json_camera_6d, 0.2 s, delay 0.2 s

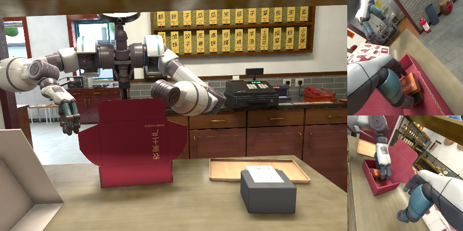R -378 48 917, 13 99 8, 65 -2 -76, 66, tips 21 15 153, 30 101 155, 6 101 155. L -133 148 914, 6 100 -4, 99 -6 10, 74, tips 22 -11 153, 30 -105 155, 6 -105 155. Base. Camera 386, -4 -98 -19
{"right": {"position": [-0.378, 0.048, 0.917], "rotation": [0.752, -0.154, 0.641, 0.646, -0.025, -0.763], "gripper": 0.066, "thumb": [0.021, 0.015, 0.153], "index": [0.030, 0.101, 0.155], "middle": [0.006, 0.101, 0.155]}, "left": {"position": [-0.133, 0.148, 0.914], "rotation": [-0.094, 0.048, 0.994, 0.994, -0.057, 0.097], "gripper": 0.074, "thumb": [0.022, -0.011, 0.153], "index": [0.030, -0.105, 0.155], "middle": [0.006, -0.105, 0.155]}, "base": [0.000, 0.000, 0.000]}

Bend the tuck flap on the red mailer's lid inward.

{"right": {"position": [-0.378, 0.048, 0.917], "rotation": [0.752, -0.154, 0.641, 0.646, -0.025, -0.763], "gripper": 0.066, "thumb": [0.021, 0.015, 0.154], "index": [0.030, 0.101, 0.155], "middle": [0.006, 0.101, 0.155]}, "left": {"position": [-0.133, 0.146, 0.913], "rotation": [-0.094, 0.048, 0.994, 0.994, -0.057, 0.097], "gripper": 0.074, "thumb": [0.022, -0.011, 0.153], "index": [0.030, -0.105, 0.155], "middle": [0.006, -0.106, 0.155]}, "base": [0.000, 0.000, 0.000]}
